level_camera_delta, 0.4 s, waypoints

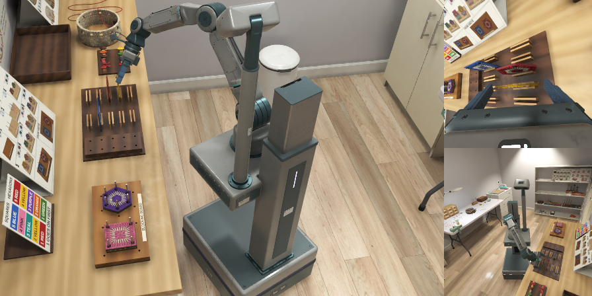R -370 1367 1722, -40 75 -52, -17 50 85, 110. Base. Camera 1458, 3 71 70, 100 -4 0

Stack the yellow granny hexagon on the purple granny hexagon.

R502520488501498501500 B500500500
